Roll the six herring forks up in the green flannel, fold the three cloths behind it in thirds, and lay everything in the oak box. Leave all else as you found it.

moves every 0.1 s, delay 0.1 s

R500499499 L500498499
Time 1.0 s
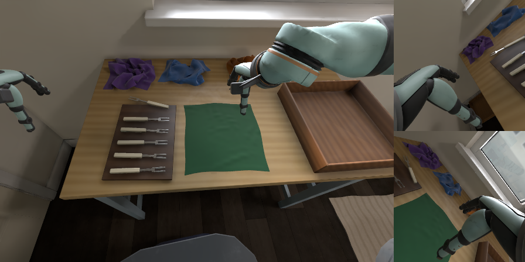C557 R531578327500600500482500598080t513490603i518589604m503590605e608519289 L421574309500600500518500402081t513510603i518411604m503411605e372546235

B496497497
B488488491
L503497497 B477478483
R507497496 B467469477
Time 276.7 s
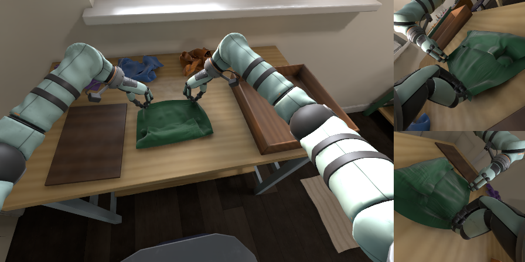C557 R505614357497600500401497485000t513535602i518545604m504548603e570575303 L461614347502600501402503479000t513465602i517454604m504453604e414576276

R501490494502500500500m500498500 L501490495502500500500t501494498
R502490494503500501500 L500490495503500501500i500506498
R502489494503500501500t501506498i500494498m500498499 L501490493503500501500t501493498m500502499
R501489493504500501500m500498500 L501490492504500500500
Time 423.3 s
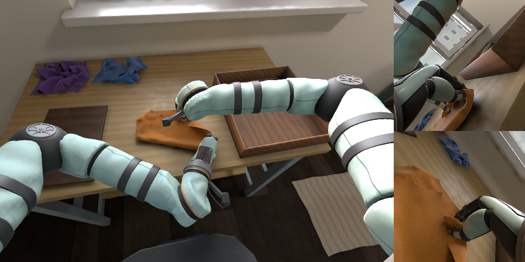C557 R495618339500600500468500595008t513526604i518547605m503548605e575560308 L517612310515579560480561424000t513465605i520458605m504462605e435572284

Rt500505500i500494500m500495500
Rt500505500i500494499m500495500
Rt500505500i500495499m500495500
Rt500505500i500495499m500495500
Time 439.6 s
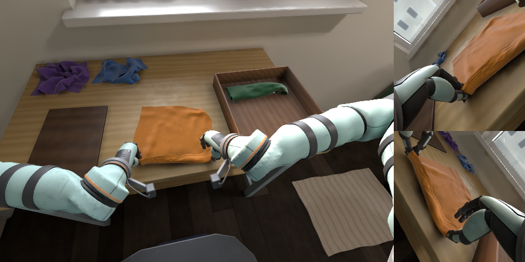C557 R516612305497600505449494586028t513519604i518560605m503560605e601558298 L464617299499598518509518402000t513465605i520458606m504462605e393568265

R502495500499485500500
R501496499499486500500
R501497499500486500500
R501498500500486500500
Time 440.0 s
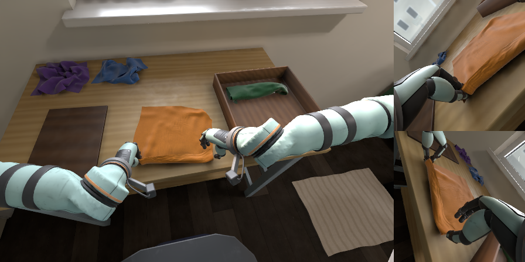C557 R517610305497600503431496572029t513519604i518560605m503561605e607552294 L464617299498598518509518402000t513465605i520458606m504462605e393568265

R501498500499486500500
R501497499499486499500
R501498499500485499500e503486499
R501498499500485500500
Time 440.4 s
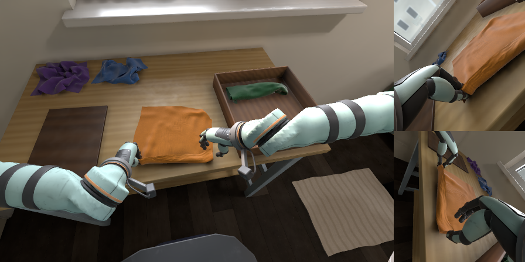C557 R518610305497600502417497555029t513519604i518560605m503561605e610548292 L464617299498598518509518402000t513465605i520458606m504462605e393568265

R501498499500486500500
R501498499500486499500
R501498500500486499500
R500498499499486500500
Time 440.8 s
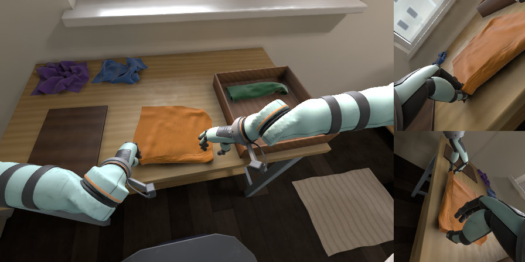C557 R518610305497600501407497535029t513519604i518560605m503561605e611543291 L464617299498598518509518402000t513465605i520458606m504462605e393568265

R500498499500485500500
R500498499500485500500
R500498500500486500500
R500498500500486499500
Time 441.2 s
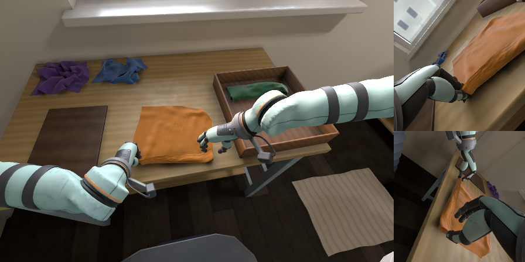C557 R518609305497600500401497514029t513519604i518560605m503561605e610539292 L464617299498598518509518402000t513465605i520458606m504462605e393568265

R500499499500486499500
R499499499500488500500
R500499499500491500500
hold
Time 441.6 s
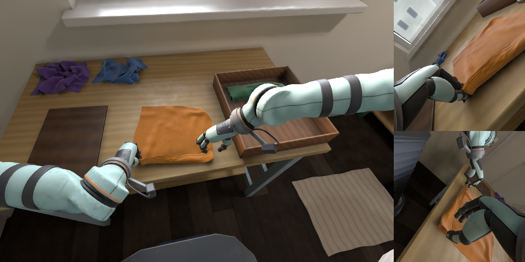C557 R518609305498600499400498495029t513519604i518560605m503561605e608538293 L464617299498598518509518402000t513465605i520458606m504462605e393568265

hold
hold
R499505498501502499500
R498511496501504499500
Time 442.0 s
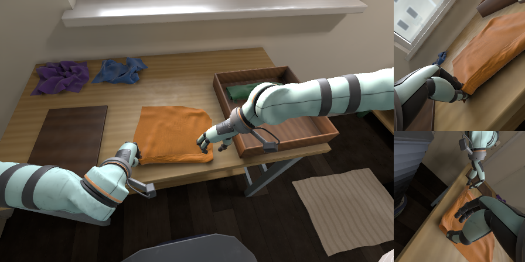C557 R518610305498600500400498493029t513519604i518560605m503561605e608538294 L464617299498598518509518402000t513465605i520458606m504462605e393568265

R498512496500505499500
R498511497500504499500
R499508498500502499500
R500505498
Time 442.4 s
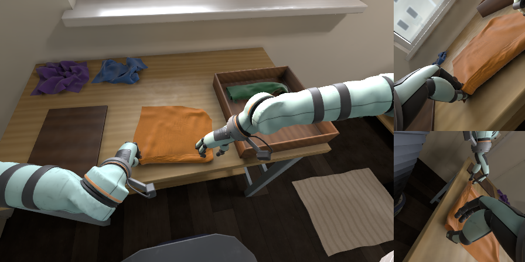C557 R518615304500600500400500499029t513519604i518560605m503561605e607541295 L464617299498598518509518402000t513465605i520458606m504462605e393568265

R500503499
R500502499
R500501499
R500501499
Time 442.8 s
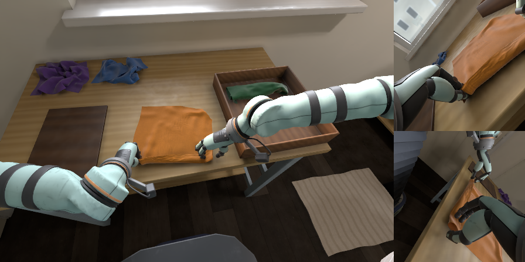C557 R518617304500600500400500500029t513519604i518560605m503561605e606542295 L464617299498598518509518402000t513465605i520458606m504462605e393568265

hold
hold
hold
R499498499t500501500
R498498499t501505500i500497500m500498500
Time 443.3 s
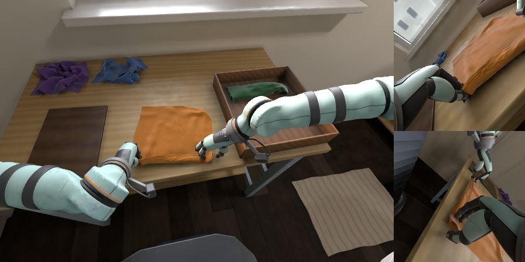C557 R518618304500600500400500500029t513519604i518560605m503561605e606542295 L464617299498598518509518402000t513465605i520458606m504462605e393568265

R498499499t500502500i500498500
R498499498t500504500i500496500m500495500
R498499498t500503500i500496500m500495500
R498498499i500496500m500495500
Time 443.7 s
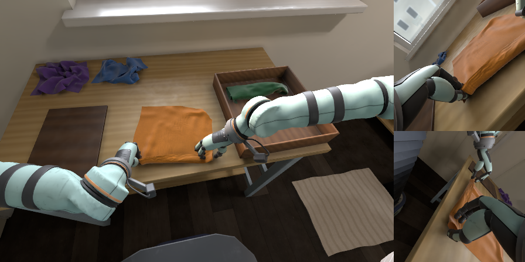C557 R517618304500600500400500500022t513522604i518557605m503557605e606543296 L464617299498598518509518402000t513465605i520458606m504462605e393568265

R498498499t500503500i500495500m500495500
R498499499t500503500i500495500m500495500
R498499499t500503500i500495500m500495500
Rt500503500i500495500m500495500
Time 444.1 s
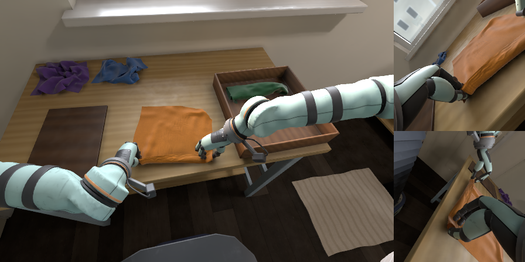C557 R516618304500600500400500500013t513526604i518552605m503551605e605543296 L464617299498598518509518402000t513465605i520458606m504462605e393568265

Rt500503500i500495500m500495500
Rt500504500i500495500m500495500
Ri500495500m500495500
Rt500504500i500495500m500495500
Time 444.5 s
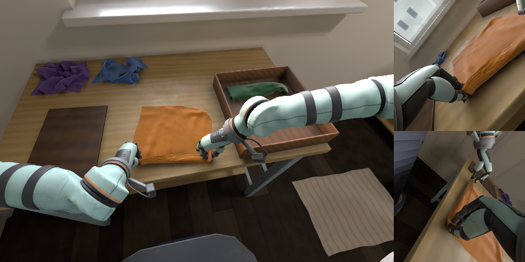C557 R516618304500600500400500500004t513529604i518546606m503546605e605543296 L464617299498598518509518402000t513465605i520458606m504462605e393568265

Rt499504500i500494499m500495500
Rt499504500i500494498m500495499
Rt500505500i500494498m500495500
Rt500507500
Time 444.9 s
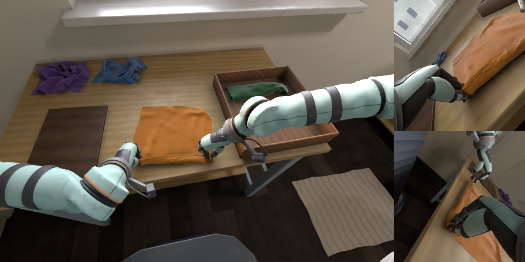C557 R516618304500600500400500500000t513530605i518542605m503541606e605543296 L464617299498598518509518402000t513465605i520458606m504462605e393568265

Rt500505499i499499500m500498499
Rt501511496i498495498m501496497
Rt502517494i498491496m501494497
R500497499t502517494i499489496m501494497 L500498499
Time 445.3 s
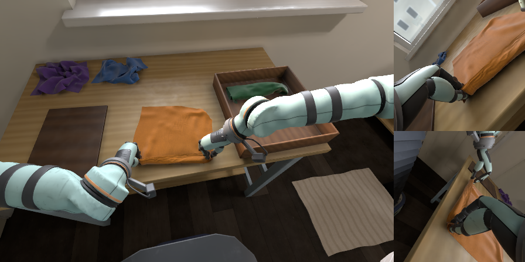C557 R516618304500600500400500500000t512531605i518542605m503540606e605543296 L464617299498598518509518402000t513465605i520458606m504462605e393568265

R500496499 L500497499
R501494499 L500495499
R502493499 L500493499
R502492499 L500493499e500493503
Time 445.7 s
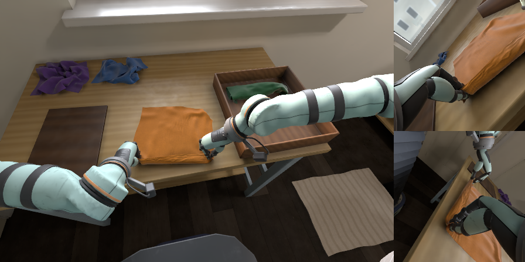C557 R516616304500600500400500500000t513533605i521540605m504539606e605542296 L464616299499598518509518402000t513465605i520458606m504462605e393567265

R502492499 L500494499
R502493499 L500494499
R501495499 L500495499
R500497499
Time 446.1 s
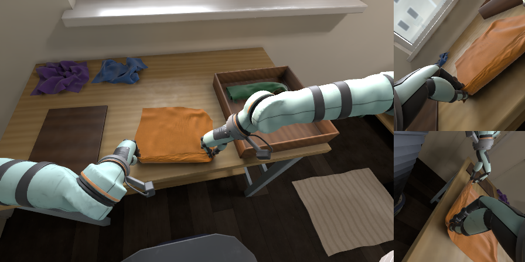C557 R517613304500600500400500500000t513533605i521540605m504539606e606540295 L464614299498598518509518402000t513465605i520458606m504462605e393565266

R500498499
hold
hold
R500497500 L500496500499500500500
R500494502 L500493503
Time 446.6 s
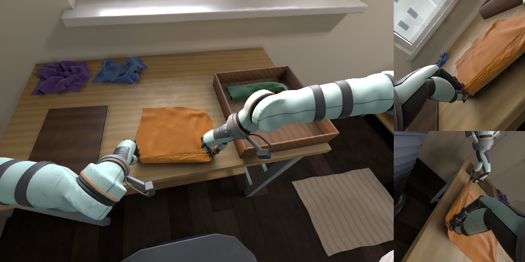C557 R517613304500600500400500500000t513533605i521540605m504539606e606540295 L464613299498598518509518402000t513465605i520458606m504462605e393565266

R499492505 L499492507498500500500
R499491507e496493502 L499491509497500500500
R499492508 L499492510497500500500
R499494508 L499493511497500499500
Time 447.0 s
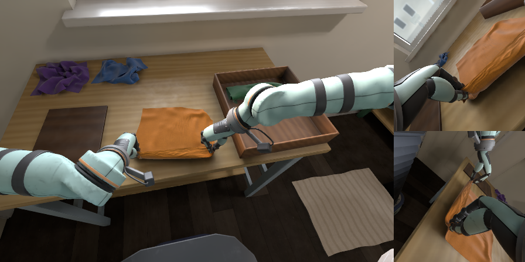C557 R517610307500600500400500500000t513533605i521540605m504539606e606538295 L464611303498599514509514401000t513465605i520458606m504462605e393562267

R499496509 L499496512496500499500
R499498510499500500500 L499497513495501500500
R499499511498500500500 L499498515494502500500
R499500512497500500500 L498499515494502499500
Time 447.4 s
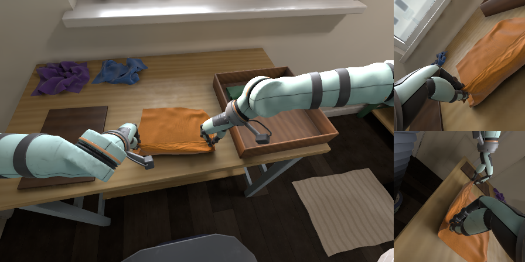C557 R517610312500600499400500499000t513533605i521540605m504539606e605538296 L464610308499600507508507401000t513465605i520458606m504462605e393558268

R499500512497500500500 L498499515494502499500
R499500511497500500500 L499500514495503499500
R499500510497500500500 L499501513495502500500
R499501509497500500500 L499501511495501500500
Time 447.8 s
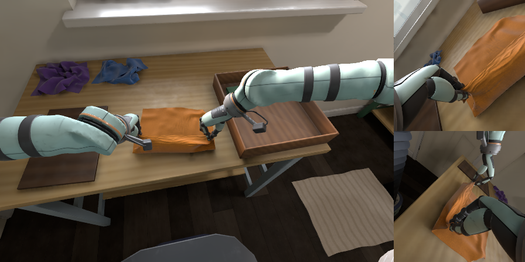C557 R516610317500600493400500499000t513533605i521540605m504539606e603540297 L463610315500600498504498400000t513464605i520458606m504462605e393556269

R499502507498500500500 L499501510495501500500
R499503507498500500500 L499502509496501499500
R499504507498500500500 L499504509496501499500
R500505506498500500500 L499506508496500500500
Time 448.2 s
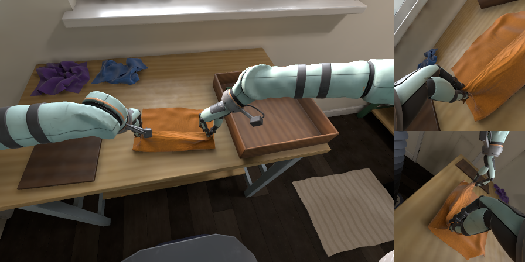C557 R516612321500599489400500499000t513533605i521540605m504539606e601542299 L463612320501600490503490401000t513464605i520458606m504462605e395556270

R500506505 L499506507496500500500
R500507504499500500500 L499506506497500500500
R500506503498500499500 L499505504497500500500
R500503502 L499504502
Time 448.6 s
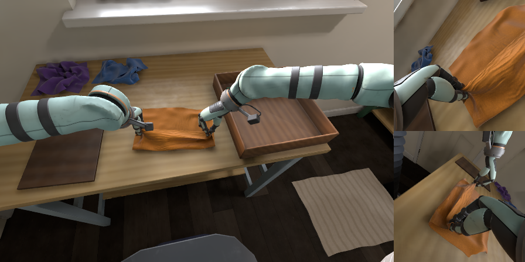C557 R516615324500599487400500499000t513533605i521540605m504539606e599545300 L462615323500599484503484401000t513464605i520458606m504462605e397557272

R500501501 L499501501
L500499499500500500500
L500498499
hold
hold
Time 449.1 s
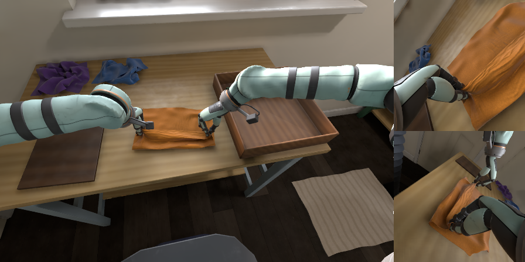C557 R516616324500599486400500499000t513533605i521540605m504539606e598547300 L462616323500599483503483402000t513464605i520458606m504462605e397558272

hold
R500498500499500500500 L500499500499500500500
R500498501497500500500 L500499501
R500499502496500500500 L499499502498500500500
R500500503495500500500 L499499503497500500500
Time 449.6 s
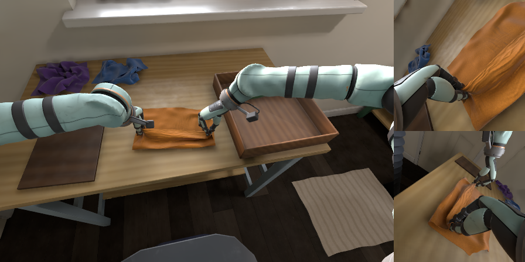C557 R516616325500599483400500499000t513533605i521540605m504539606e598547301 L462617324500598481502481402000t513464605i520458606m504462605e398558272

R500500504494501500500 L499499504497500500500
R500500504494501500500 L500499503497500500500
R500499503495500500500 L500499502
R500498501497500500500 L499499501499500500500
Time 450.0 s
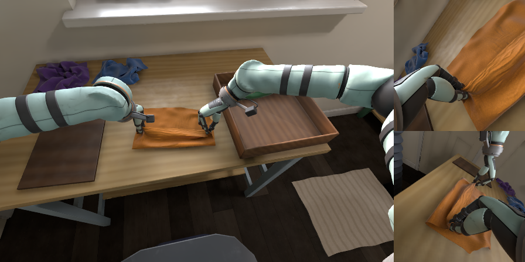C557 R516617327500597474400500500000t513533605i521540605m504539606e596549302 L462617326500597477503477403000t513464605i520458606m504462605e399557273

R500498500
hold
hold
Ri496492496 L500499500t501485495
Rt500511496i497495498m500498498 Lt501489496i497507497m499501499
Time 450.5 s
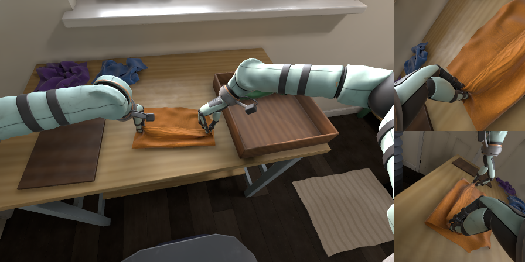C557 R516617327500596473400500500000t513533605i521540605m504539606e595550302 L462617326500597476503476403000t513464605i520458606m504462605e400557274

Rt500504498i498501500m500504499 Lt500498498i498500499m499496500
Rt500499499i499506500m500507499 Lt500504499i499493501m499492500
Rt500498500i499506500m500507500 L499498499i499495500m500491501
Rt501498500i499507499m500506500 Lt501503499i500493499m500492500
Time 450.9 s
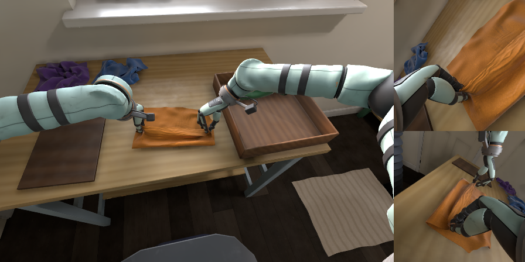C557 R516617327500596473400500500000t512533604i518543606m503544605e595550302 L462617326500597476503476403000t512467605i518457606m503457605e400557274

Rm500503500 Lt501502499i500494498m500496500
Ri500502500m500501500 Lt500501500i500497499m500499500
Rt500497500i500502501m500502500 Lt500503500i500496500m500498500
R501499499 L499499500t500502501
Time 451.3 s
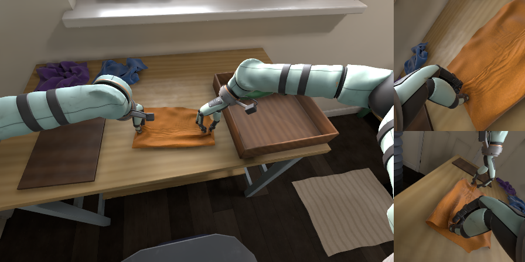C557 R516617327500596473400500500004t513531605i518549605m503548605e595550302 L462617326500597476503476403005t513469604i518451605m503452605e400557274

Rt500497500i500502500m500503500 L499499501t500504500i500497500m500496500
R502498499t500497500i500502500m500503500 L498498501
R502498499i500502500 L497498500t500503500i500497500m500497500
R502498499t500496500i500504500m500504500 L497498500t500503500i500497500m500497500
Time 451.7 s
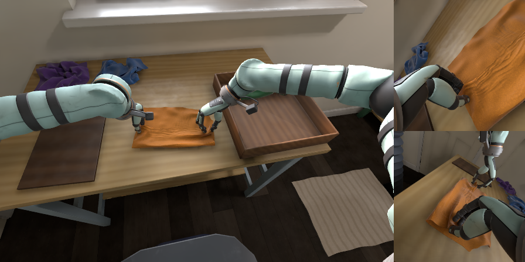C557 R517617327500596473400500500010t513528605i518551605m503551605e595550302 L461617327500597476503476403012t513472604i518449605m503448605e400557274

R502498500t500498500i500502500m500502500 L497498500t500504500i500497500m500497500
R503498500t500495500i500505500m500505500 L496498500i500497500m500497500
R504497499t500498500i500502500m500502500e499498501 L494498500t500503500i500497500m500497500
R504496499t500495500i500505500m500504500e499497501 L493496500t500503500i500497500
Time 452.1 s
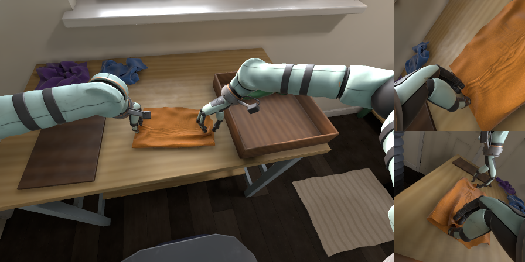C557 R518617328500596473400500500018t512524605i518555605m503555605e596550301 L460617328500597476503476403019t512476604i518445605m503445605e399557273

R503495500t500498500i500502500m500502500 L493495500500501500500t500503500i500497500m500497500
R502494500501500500500t500496500i500503500m500503500 L494493501501502500500
R500491500502500500500t500498500 L496491502502503500500t500503500i500498500m500498500
R499487502506500500500t500498500i500502500m500502500 L497487503505508499500
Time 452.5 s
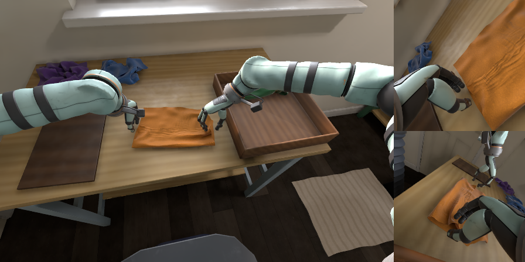C557 R519615328500596474400500500024t512521605i518558605m503558605e597548301 L457615328500597477501477403024t512479604i518442605m503442605e397556272

R498483504510500500500 L497483504508514499500i500499500m500499500
R497484506510499500500 L496484505508516499500i500499500
R497487507509500500500 L497488506507517499500
R496492507507500500500 L498493507506516499500
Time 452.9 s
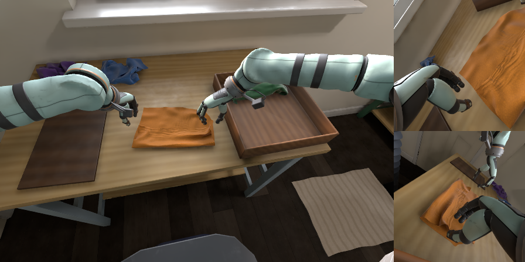C557 R518609331500599486400500499027t512520605i518559605m503559605e599544300 L455609331498599488480487403027t512481604i518441605m503441605e393555269

R497496507505500500500 L499496507504515499500
R497498507503500500500 L500497506503515498500
R496498506503500500500 L500497506503515498500
R495497506503500501500 L501498506503515499500
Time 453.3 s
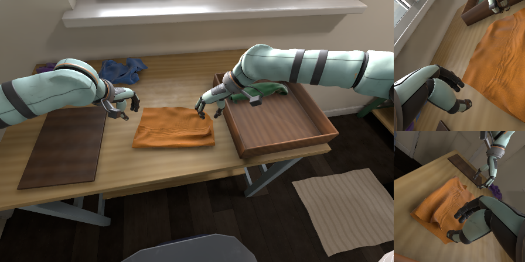C557 R517608335500600493400500500027t512520605i518559605m503559605e598543301 L455608335497600494457494410028t512481604i518440605m503441605e391556267

R496497507503500501500 L501498507503516499500
R496498507503500500500 L502498507502516499500
R495499507502500500500 L503498507502515499500
R494498507502500501500 L503498507502516498500
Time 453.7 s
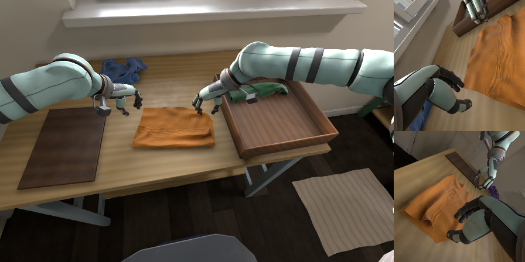C557 R515607338499600497400499500027t512520605i518559605m503559605e596543302 L456607338498600498437497422028t512481604i518440605m503441605e392558267

R494498508502500501500 L504498507501516498500
R494498508 L504498507501516499500
R494498508501500501500 L505498507501516500500
R495498506e492501504 L504499506500513500500
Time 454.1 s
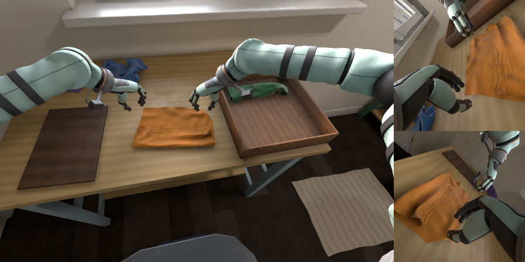C557 R512607342498600499400498499027t512520605i518559605m503559605e593545303 L458607342500600500420500440028t512481604i518440605m503441605e395560269

R496499504 L503499504500509500500
L502498501501505500500
hold
hold
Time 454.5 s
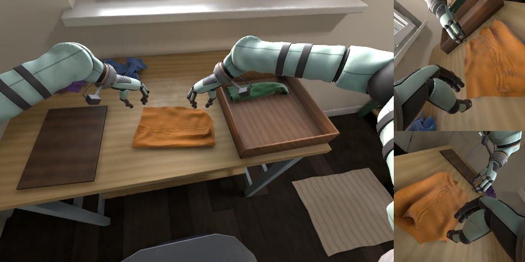C557 R510607344498600500400498499027t512520605i518559605m503559605e591544304 L459607344500600500414500450028t512481604i518440605m503441605e399561272

R499499500 L502499500500504500500
R498500502 L505501502500509500500
R497502503500501500500 L509502504500514499500
R497503504 L510503504501517499500
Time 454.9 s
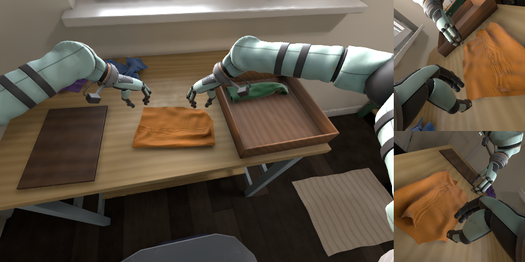C557 R510608345498600500400498500027t512520605i518559605m503559605e590545305 L460608345500600500409500458028t512481604i518440605m503441605e401562273

R497503504 L510504504501516499500
R496503503501501500500 L509504503500514499500
R496504502 L508505503500512499500
R497505501500501500500 L507506502501510500500
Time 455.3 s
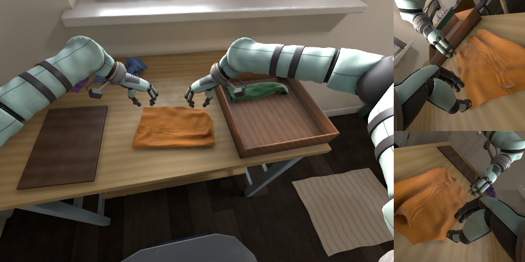C557 R508610347498600500400498501027t512520605i518559605m503559605e588546305 L465610347502600500402502481028t512481604i518440605m503441605e409564278

R498507501500501500500 L506507501501507500500
R498507501 L505507501500505500500
R498506500500501500500 L504506500500504500500
R499504499 L502504500
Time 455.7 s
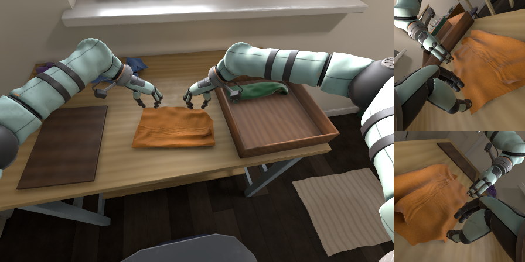C557 R507613348498600500400498502027t512520605i518559605m503559605e586549306 L467614348503600500400503491028t512481604i518440605m503441605e416566280

L500501499
R500499499
hold
hold
hold
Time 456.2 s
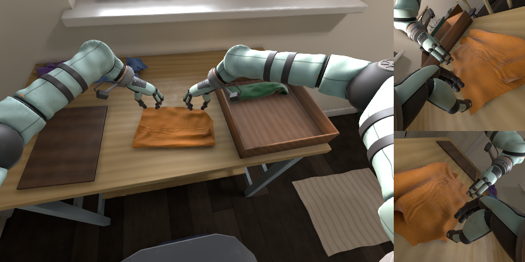C557 R507615348498600500400498503027t512520605i518559605m503559605e586550306 L468615348503600500400503492028t512481604i518440605m503441605e417567281

R499501499 L500500499
R499503499 L500502498
R500504498 L500502498
R500503498 L500502498
R500502499 L500502498
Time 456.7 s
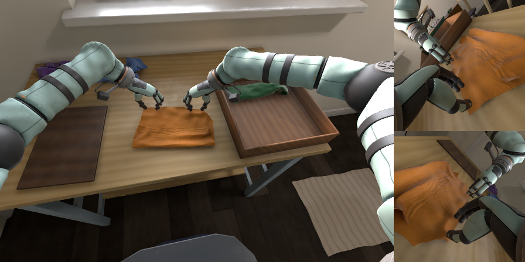C557 R507616348498600500400498503027t512520605i518559605m503559605e586551306 L468616348503600500400503492028t512481604i518440605m503441605e418567281

R500502499 L499502499
R500502498 L500501499
R500502499 L500501498
R500501499 L500501498
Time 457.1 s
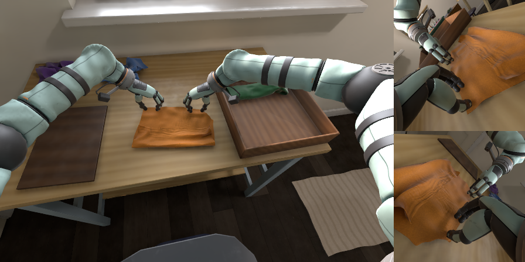C557 R507618348498600500400498503027t512520605i518559605m503559605e585552306 L468618348503600500400503492028t512481604i518440605m503441605e418568281

R500502499 L499501498
R500503499 L499501499
R500499499 L500499499
Rt501499500 Lt501501501
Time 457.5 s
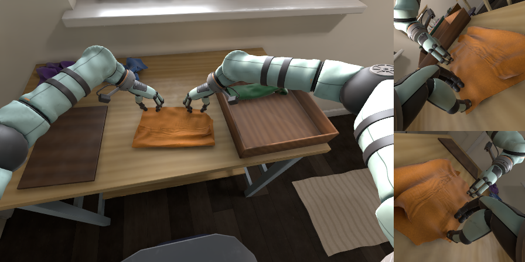C557 R507618348498600500400498503027t512519604i518559605m503559605e585552307 L467619349503600500400503492027t512480604i518440605m503441605e418569281

hold
Lt501501501
Rt501500500
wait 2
R500500499 Lt501501500
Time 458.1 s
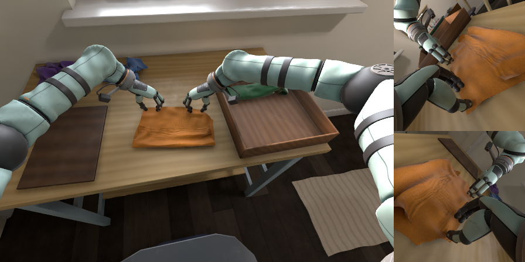C557 R507618348498600500400498503027t512519604i518559605m503559605e585552306 L468618348503600500400503492028t512481605i518440605m503441605e418568281

R500501499 L499501498
Lt502501500
R499502499 L499501499
Rt502499501 L500502499
R500502499
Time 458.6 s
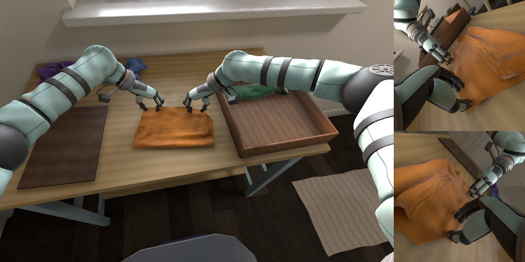C557 R507618349498600500400498503028t512519604i518559605m503559605e585552307 L467618349503600500400503492027t512480604i518440605m503441605e418568281

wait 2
Rt502501500i500499500
Rt501503500i500498500 Lt501499500
R498502499t501508499i500495499m500498500 L501502499t501494499i500503499m500502499
Rt501512497i499493498m500496499 Lt501489498i500506499m500503499
R497502499t501513497i499493498m500496499 L502502499t501488497i500507498m500504499
